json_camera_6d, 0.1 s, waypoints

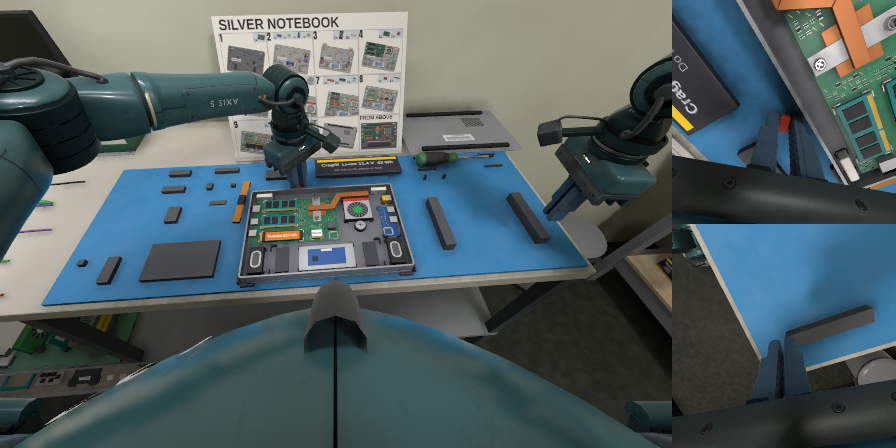R 364 -21 452, 0 62 78, 5 -78 62, 4. L -83 -89 606, 0 62 78, -62 61 -49, 12. Base. Head 0 52. Camera 441, 0 -62 -78
{"right": {"position": [0.364, -0.021, 0.452], "rotation": [-0.999, -0.038, 0.025, 0.045, -0.782, 0.622], "gripper": 0.004}, "left": {"position": [-0.083, -0.089, 0.606], "rotation": [0.781, 0.489, -0.389, -0.625, 0.611, -0.486], "gripper": 0.012}, "base": [0.000, 0.000, 0.000], "head": [-0.002, 0.899]}

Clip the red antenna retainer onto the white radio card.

{"right": {"position": [0.363, -0.022, 0.452], "rotation": [-0.998, -0.048, 0.031, 0.057, -0.779, 0.624], "gripper": 0.007}, "left": {"position": [-0.083, -0.089, 0.605], "rotation": [0.786, 0.483, -0.385, -0.618, 0.616, -0.489], "gripper": 0.000}, "base": [0.000, 0.000, 0.000], "head": [-0.011, 0.890]}
